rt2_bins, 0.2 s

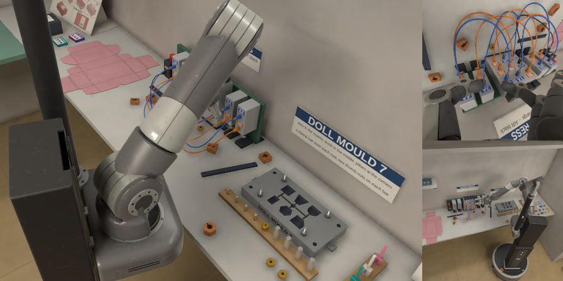R 440 523 223, 32 51 -80, -28 86 43, 33, tips 0 -29 158, 30 125 157, 0 27 160, -30 125 157. Base. Camera -22 -604 1107, 30 69 -66, 94 -35 6

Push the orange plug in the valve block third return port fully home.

0 122 145 128 137 120 120 200 128 128 128 128 128 128 128 128 128 128 128 128 128 128 128
